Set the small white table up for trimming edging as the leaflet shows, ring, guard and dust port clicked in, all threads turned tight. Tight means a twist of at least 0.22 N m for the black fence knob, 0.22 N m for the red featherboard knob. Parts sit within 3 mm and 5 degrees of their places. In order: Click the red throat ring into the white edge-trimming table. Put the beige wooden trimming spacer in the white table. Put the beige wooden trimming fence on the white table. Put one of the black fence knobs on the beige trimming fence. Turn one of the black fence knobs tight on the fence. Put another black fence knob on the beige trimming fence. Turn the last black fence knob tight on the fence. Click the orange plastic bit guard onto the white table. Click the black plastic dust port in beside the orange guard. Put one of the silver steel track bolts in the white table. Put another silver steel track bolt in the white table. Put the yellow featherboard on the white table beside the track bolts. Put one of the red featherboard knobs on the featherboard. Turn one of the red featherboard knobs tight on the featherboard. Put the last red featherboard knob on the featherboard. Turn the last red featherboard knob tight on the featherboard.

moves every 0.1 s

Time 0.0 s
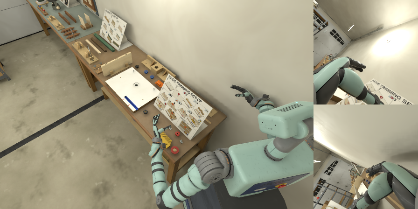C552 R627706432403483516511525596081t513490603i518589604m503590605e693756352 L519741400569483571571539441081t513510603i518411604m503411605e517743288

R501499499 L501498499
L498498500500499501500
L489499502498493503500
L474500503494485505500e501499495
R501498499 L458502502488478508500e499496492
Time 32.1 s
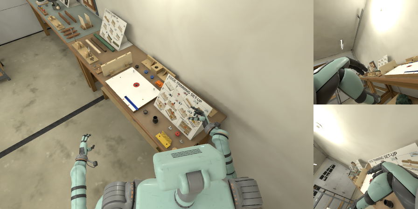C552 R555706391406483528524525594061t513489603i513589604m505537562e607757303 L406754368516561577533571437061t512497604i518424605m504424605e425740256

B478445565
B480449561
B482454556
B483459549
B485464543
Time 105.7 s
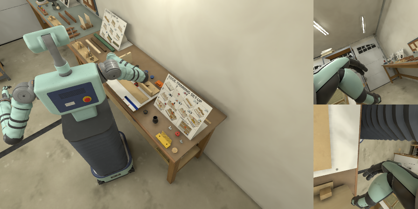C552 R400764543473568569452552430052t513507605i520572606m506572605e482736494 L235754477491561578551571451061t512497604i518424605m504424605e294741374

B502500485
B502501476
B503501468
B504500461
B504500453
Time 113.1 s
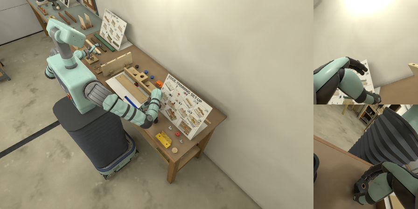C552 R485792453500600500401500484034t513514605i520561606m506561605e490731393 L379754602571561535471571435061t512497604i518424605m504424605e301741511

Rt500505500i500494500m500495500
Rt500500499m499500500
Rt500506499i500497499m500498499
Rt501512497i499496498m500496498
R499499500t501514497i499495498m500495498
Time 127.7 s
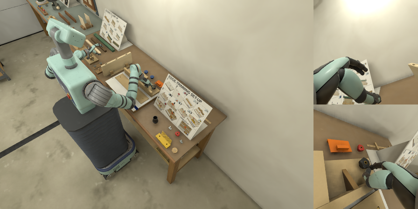C552 R485778508487599504594514468000t527565579i518597600m505534554e458746441 L379754602571561535471571435061t512497604i518424605m504424605e301741512

R499499515i505496502
R506499515i508495502
R513499511i509499500
R517499506i507502500
R518499498i504503499
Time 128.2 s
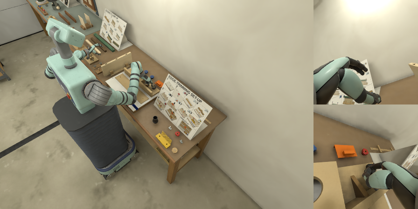C552 R486778515487599504594514469000t527565579i522584604m505534554e462741447 L378754603571561535471570435061t512497604i518424605m504424605e301740512

R517499491i503507498
R513499486i502510496
R507499482i501510497e505505487
R501499480i497508498
R494498482i494504499
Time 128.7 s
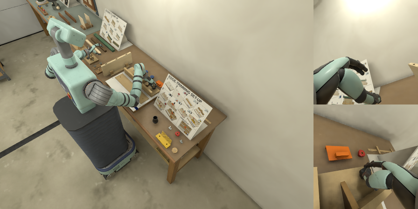C552 R493778510486599504594514470000t527565579i533594600m505534554e465743441 L379754603570561535471570435061t512497604i518424605m504424605e301740511

R489498487i493501500
R485499493
R484499500500501500500i495498501
R485499505i495496502
R488499510i497494503
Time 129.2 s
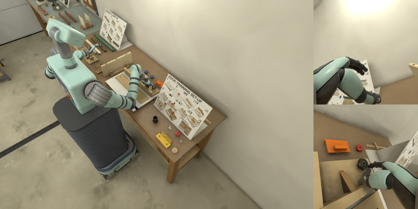C552 R486778507487599504594514468000t527565579i521602597m505534554e459747440 L378754602571561535471571435061t512497604i518424605m504424605e302741511

R493499513i499492504
R499499515i503492504
R505499515i508492504
R512499512i510493503e516488508
R517499507i509498501
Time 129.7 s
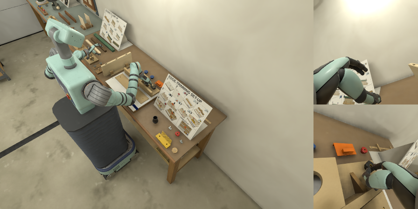C552 R485778514487599504594514468000t527565579i519586604m505534554e461742446 L378754602571561536472571435061t512497604i518424605m504424605e301741511

R519500499i506500501
R517499492i505504499
R513499486i504510498
R509499482i503512497
R503499479i497514496
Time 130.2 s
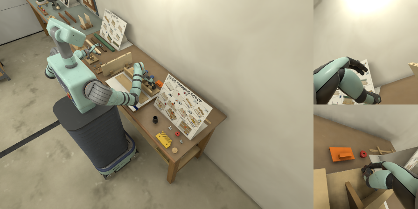C552 R492778512486599504594514470000t527565579i534584604m505534554e465742443 L378754603570561535471570435061t512497604i518424605m504424605e301740511

R496499479i491507499
R488499484i489504500
R484499492i492500501
R483499500i495497501e490503503
R485499506i497496502e493500507
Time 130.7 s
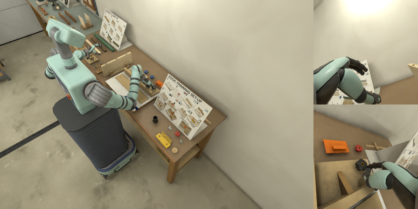C552 R488778505487599505594514469000t527565579i524599600m505534554e460747439 L378754602571561536471571435061t512497604i518424605m504424605e301741511

R490500511i499495502
R495499513i500495502
R500499514i503493503
R505499515i507493503
R512499512i509497501
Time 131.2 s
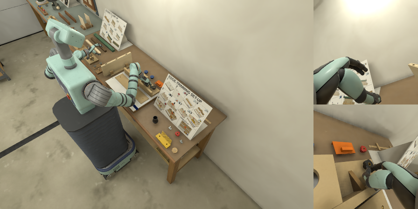C552 R484778512487599504594514467000t527565579i515590603m505534554e460743445 L378754602571561536471571435061t512497604i518424605m504424605e301741511

R517499506i507500500
R518499499i505504499
R517499492i505506498
R513499485i504512496
R508499481i503513496e505505487
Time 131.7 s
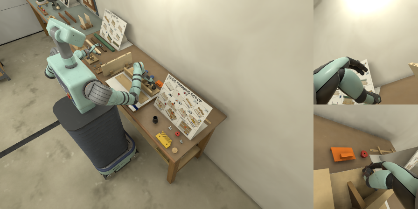C552 R491778513486599504594514470000t527565579i531582604m505534554e465741444 L378754603570561535471570435061t512497604i518424605m504424605e301740511

R503499480i498510497
R495498481i494505499
R489499486i493502500
R484499493i494499501
R484499500i495495503
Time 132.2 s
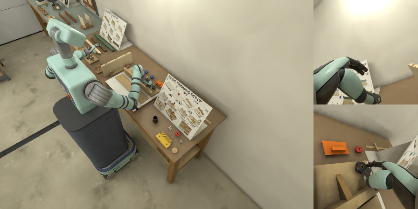C552 R489778506487599505594514469000t527565579i528601597m505534554e462746438 L379754602571561535471571435061t512497604i518424605m504424605e302741511

R485499506i494492504
R489499510i497491505
R493499513i499491504
R499499515i504493503
R505499514i507494502
